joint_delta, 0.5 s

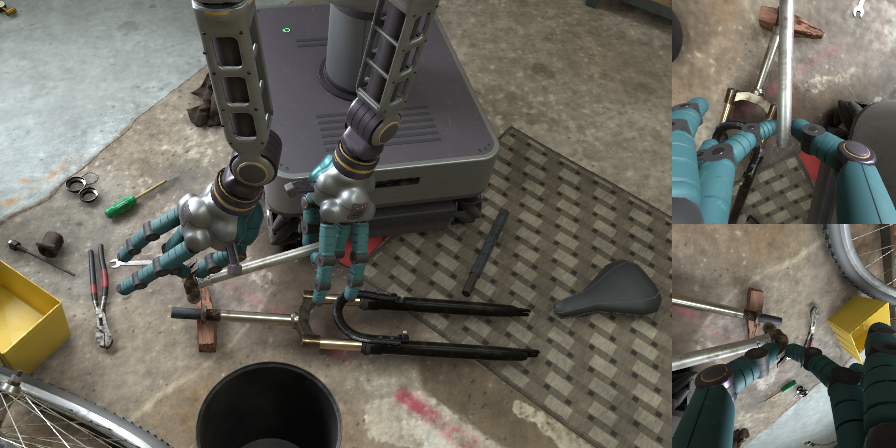R joints 25 97 -10 75 82 -30 -24, 489 -444 232, -9 -36 -93, 14 -93 35, 6, tips 0 -21 232, 37 137 227, 0 14 234, -37 125 232. L joints -23 117 -13 71 147 12 -110, 441 -190 191, 5 -27 -96, -99 -17 0, 14, tips 0 23 231, 37 -125 232, 0 -19 234, -37 -125 232. Torso joints 16. Camera 1372 -420 1402, -62 18 -76, 20 98 7

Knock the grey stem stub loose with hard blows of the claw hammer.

R593512561419614544264494t500520491i500505496m500476489r500500500 L459502498473519417526487t500483493i500501500m500527488r500501500
